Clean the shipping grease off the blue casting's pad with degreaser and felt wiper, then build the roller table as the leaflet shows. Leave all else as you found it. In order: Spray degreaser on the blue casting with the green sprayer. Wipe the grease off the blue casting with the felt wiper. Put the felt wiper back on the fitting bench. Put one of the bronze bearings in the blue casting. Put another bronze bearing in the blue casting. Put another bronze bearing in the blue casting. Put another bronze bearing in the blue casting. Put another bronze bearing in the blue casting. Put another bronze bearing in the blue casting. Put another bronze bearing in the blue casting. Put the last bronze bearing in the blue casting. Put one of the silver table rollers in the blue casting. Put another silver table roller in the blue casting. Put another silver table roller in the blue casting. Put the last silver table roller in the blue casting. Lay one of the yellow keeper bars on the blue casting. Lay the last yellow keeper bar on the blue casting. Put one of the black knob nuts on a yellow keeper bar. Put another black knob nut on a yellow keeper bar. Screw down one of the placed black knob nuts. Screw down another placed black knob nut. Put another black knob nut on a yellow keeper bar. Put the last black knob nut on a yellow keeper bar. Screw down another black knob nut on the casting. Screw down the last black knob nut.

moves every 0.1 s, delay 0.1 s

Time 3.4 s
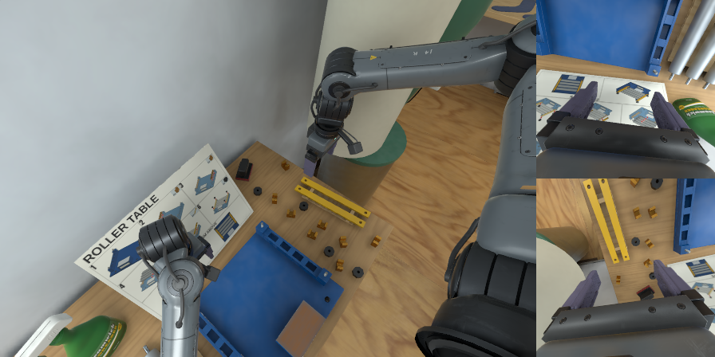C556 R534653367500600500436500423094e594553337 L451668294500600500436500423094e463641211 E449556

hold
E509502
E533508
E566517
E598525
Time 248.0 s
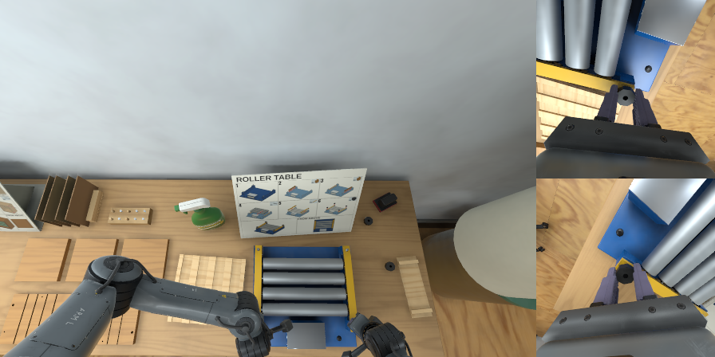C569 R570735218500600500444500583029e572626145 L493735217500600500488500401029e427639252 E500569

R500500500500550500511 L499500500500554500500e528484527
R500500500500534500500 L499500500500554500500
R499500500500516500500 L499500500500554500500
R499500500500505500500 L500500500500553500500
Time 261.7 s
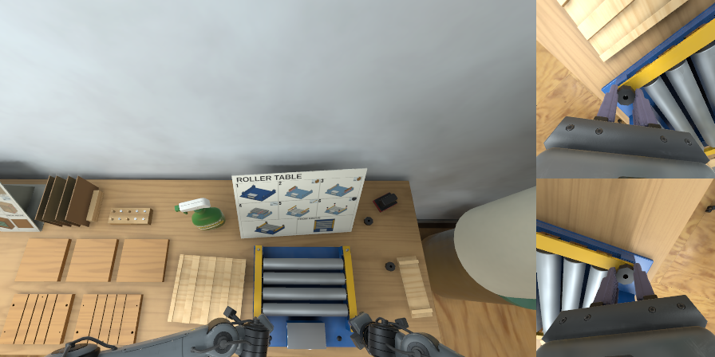C569 R570736218500600500542500409029e629618190 L492735217500600500581500559029e409647210 E500569

R500500500500553500500 L501500499500553500500
R500500500500554500500 L501500499500553500500
R500500500500554500500e481504468 L501500499500554500500
R500500500500554500500 L501500499500554500500
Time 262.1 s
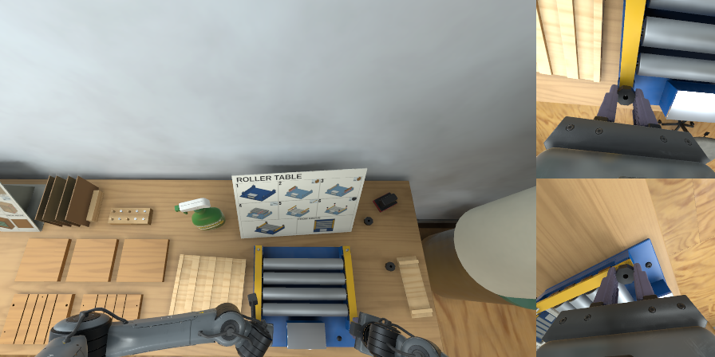C569 R570736218500600500453500412029e622620176 L492735217500600500596500471029e414646228 E500569

R500500500500553500500 L501500499500553500500e515493534
R500500500500553500500 L501500499500553500500
R500500500500554500500 L501500499500553500500
R500500500500553500500 L501500499500553500500
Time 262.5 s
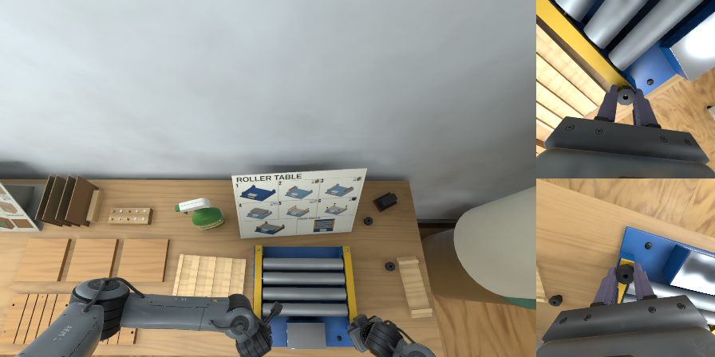C569 R570736218500600500403500475029e609622161 L492735217500600500544501410029e422642244 E500569

R500500500500553500500 L501500499500553500500
R500500500500554500500 L501500499500553500500e526486530
R500500500500553500500 L501500499500553500500
R500500500500553500500 L501500499500553500500
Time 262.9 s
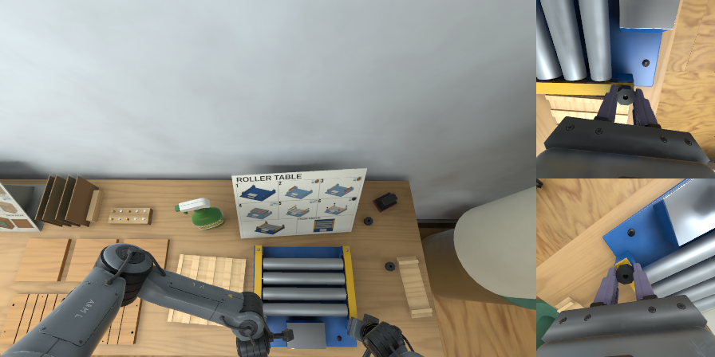C569 R570736218500600501416500554029e586625148 L492735217500600501465501407029e433636258 E500569

R500500500500553500500 L501500499499553500500
R500500500500553500500 L501500499500553500500
R500500500500550500511 L500500499500550500511e531483515
R500500500500534500500 L500500500500534500500
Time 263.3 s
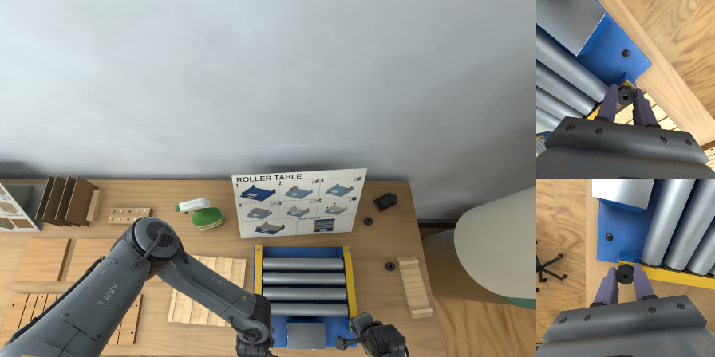C569 R570736218500600501472500596029e565626145 L492735217500600501412501453029e445629266 E500569

R500500500500516500500 L500500500500516500500
L500500500500506500500
hold
R499500500 L501500500
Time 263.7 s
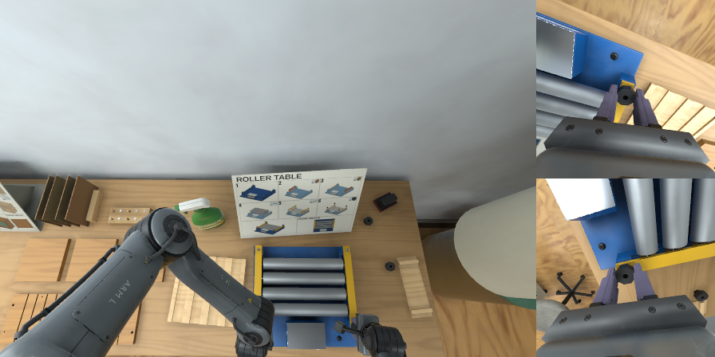C569 R570736218500600500505500600037e554627146 L492735217500600500401500485037e451625268 E500569

hold
hold
hold
R500500500500479500500e526499497 L500500500500478500500
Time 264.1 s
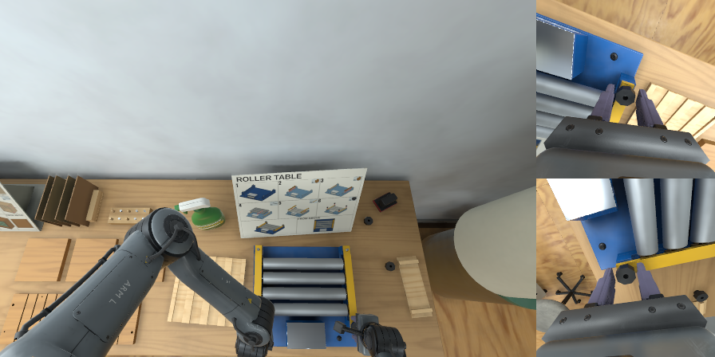C569 R570736218500600500505500600040e555627146 L492735217500600500401501485040e451625268 E500569

R500500500500457500500 L500500500500456500500
R501500499499449500500 L501500499500449500500
R500500500499449500500e559497506 L500500500500450500500
R500500501500450501500 L500500501500450500500
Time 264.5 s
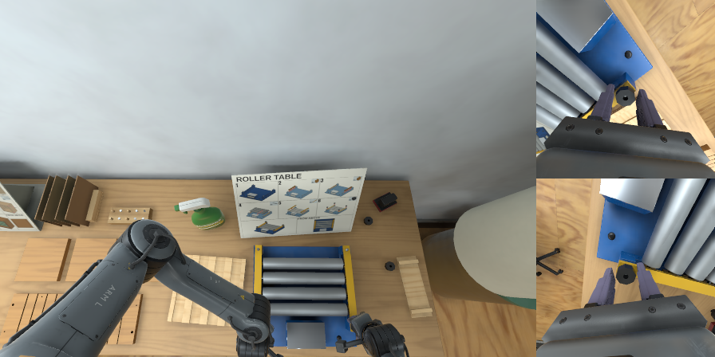C569 R570736218501600500438500579040e578626147 L492735217500600500435500424040e438633261 E500569

R500500500500450501500 L500500500500449500500e469518474
R499500499500450500500 L500501499500449500500
R499500500500450500500 L500501499500450500500
R500500500500450501500 L501500501501450500500
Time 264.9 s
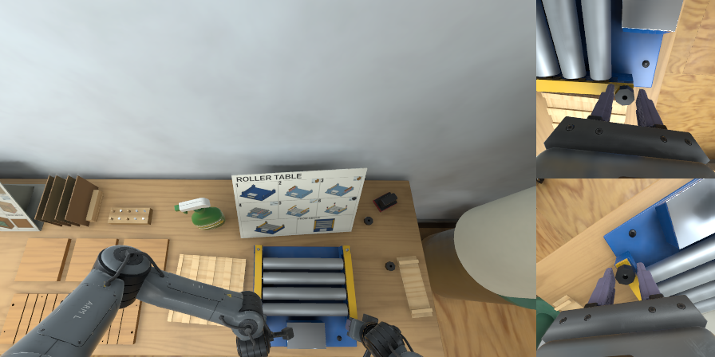C569 R570735218500600500403500522040e596624152 L492735217500600500498500400040e428638252 E500569

R501500500500450501500 L500500501501450500500
R500500500500450500500 L500500499500450500500e478510465
R500500500500450500500 L500500499500450500500
R500500500500450500500 L500500500500450500500
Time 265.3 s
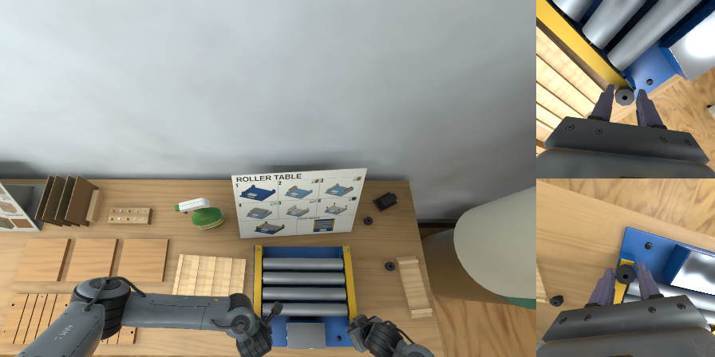C569 R570736218500600500415500448040e614622166 L492735217499600500568500427040e418644238 E500569

R500500500500450500500 L501500501501449500500
R499500500500450500500 L500500500501450500500
R500500500499449500500 L500500499500450500500
R500500500499449500500 L500499500500450500500
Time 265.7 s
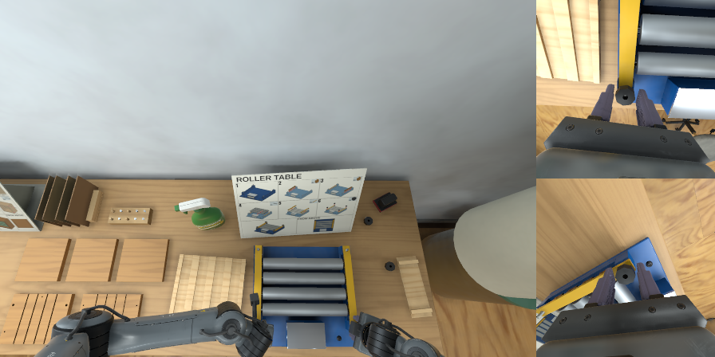C569 R570736218500600500485500401040e626619183 L492736217499600499600501506040e412647219 E500569

R500500500500450500500 L500499500501450500500
R500500500500450500500 L500500500501450500500
R500500500500450501500 L501500500501450500500
R500500500500449501500 L501500500501450500500
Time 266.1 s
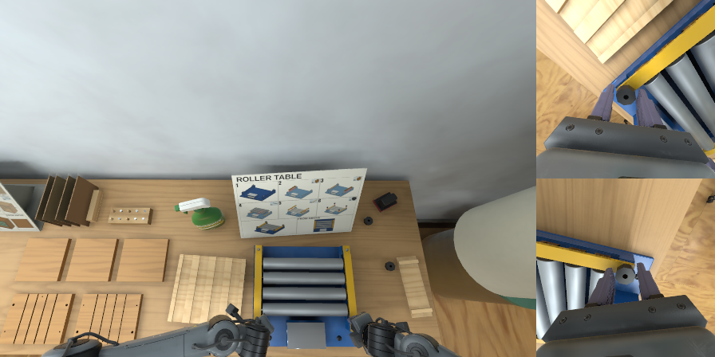C569 R570736218500600500551500414040e629619191 L492736217500600499574501568040e410647210 E500569

R500500500500449500500 L500500500500450500500
R499500500500450500500 L500500500500450500500
R500500500500450500500 L501500500501450500500
R501500500500449500500 L501500501501450500500
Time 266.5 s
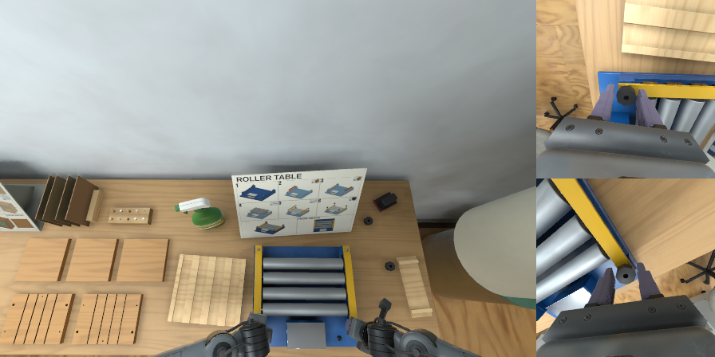C569 R570736217500600500599500483040e632617201 L492736217500600499495501600040e411647197 E500569

R500500501500449500500 L500500500500450500500e509500475
R499500500500450500500 L500500500500450500500
R500500499500453500480 L500500500501453500480
R500500500500467500500 L500500501501468500500
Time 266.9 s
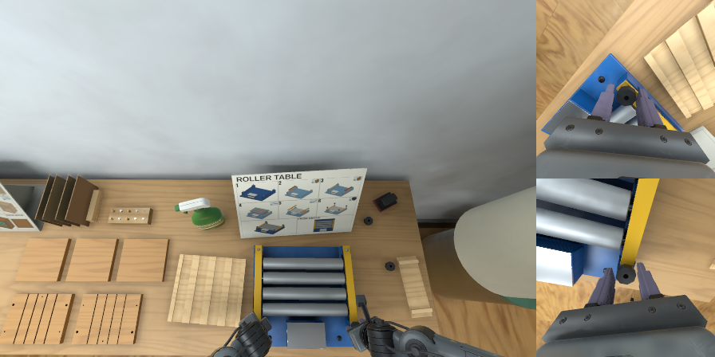C569 R570736218500600500583500556040e633617207 L493735217500600500428501569040e415647187 E500569

R500500501500484500500 L500500500500485500500
hold
R500500500500499500500
hold
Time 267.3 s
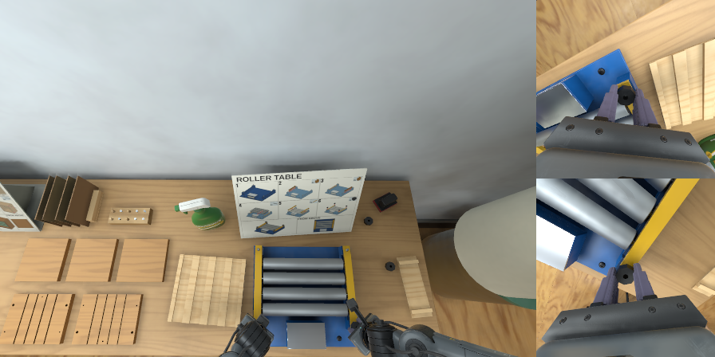C569 R570736218500600500574500567029e633617208 L492735217501600500419501559029e416647185 E500569

hold
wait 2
R500500500500523500500 L501500499500522500500
R500500500500546500500 L501500499500543500500
R500500500500554500500 L501500499500551500500
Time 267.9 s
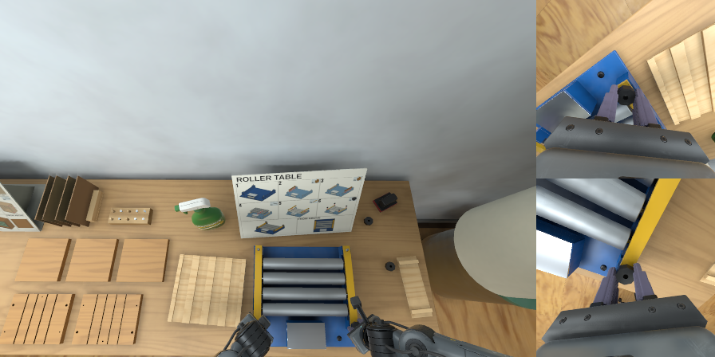C569 R570736218500600500592500538029e632617206 L492735217500600500442501581029e414647189 E500569

R500500500500554500500 L501500499500551500500
R500500500500554500500 L501500499500551500500
R500500500500555500500 L501500499500551500500
R500500500500555500500 L501500499500551500500
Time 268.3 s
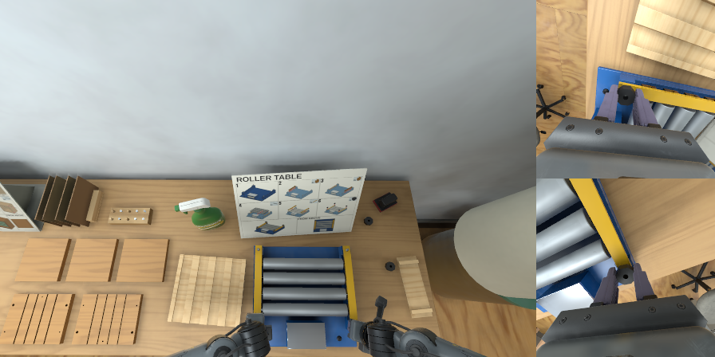C569 R570736218500600500590500457029e631618199 L492735217500600500517500599029e410647200 E500569

R500500500500554500500 L501500499500551500500
R500500500500554500500e493503477 L501500499500551500500
R500500500500554500500 L501500499500550500500
R500500500500554500500 L501500499500550500500
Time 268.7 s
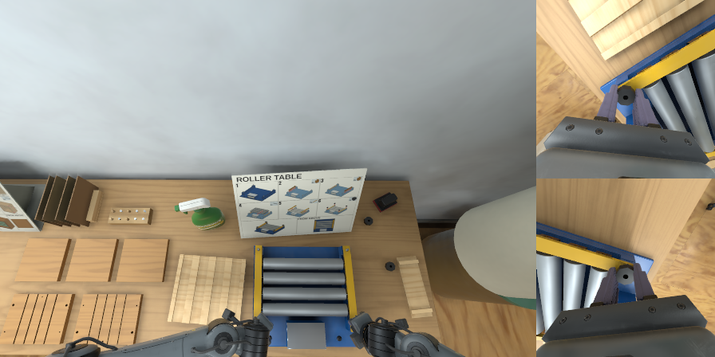C569 R570736218500600500530500405029e629619189 L492735217500600500581500558029e410647211 E500569

R500500500500554500500 L501500499500550500500
R500500500500555500500 L501500499500551500500e506498527
R500500500500555500500 L501500499500551500500
R500500500500554500500 L501500499500550500500
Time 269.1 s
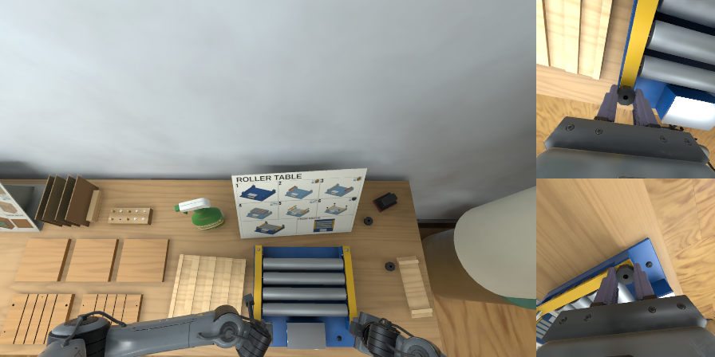C569 R570736218500600500449500414029e623620178 L492736217499600500599501484029e412647223 E500569

R500500500500554500500 L501500499500550500500
R500500500500554500500 L501500499500551500500
R500500500500554500500 L501500499500551500500
R500500500500554500500 L501500499499550500500
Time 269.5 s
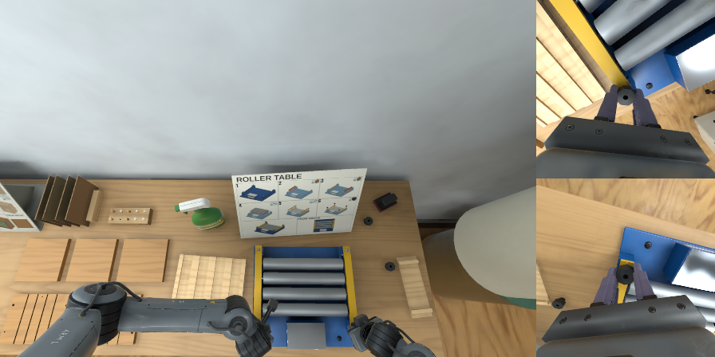C569 R570736218500600500402500479029e611622163 L492736217500600501559501419029e419644239 E500569

R500500500500554500500 L501500499499550500500e520490531
R500500500500554500500 L501500499500550500500
R500500500500554500500 L501500499499551500500
R500500500500554500500 L501500499499551500500
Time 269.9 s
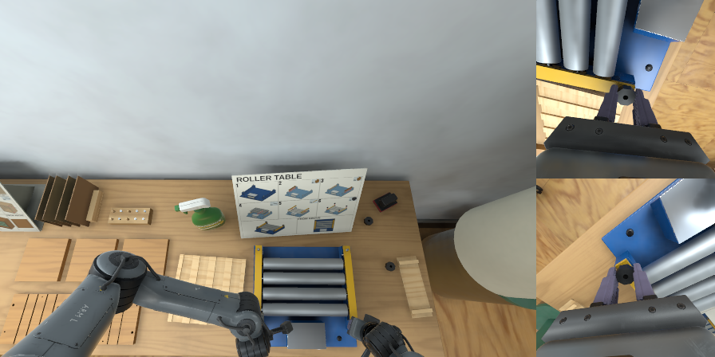C569 R570736218500600500413500550029e596624152 L492736217500600501495501400029e426640250 E500569

R500500500500550500500 L501500499499547500500
R500500500500532500500 L500500499500530500500
R500500500500512500500
hold
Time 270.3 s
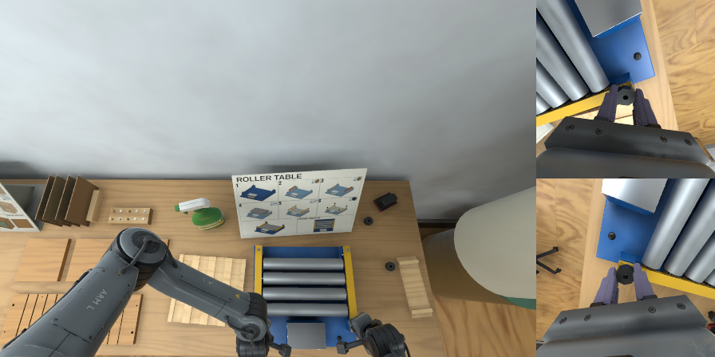C569 R570736218500600500453500588029e575626146 L492736217500600501445501416029e436634260 E500569

hold
L500500499500500500500
hold
hold
R500500500500502500500
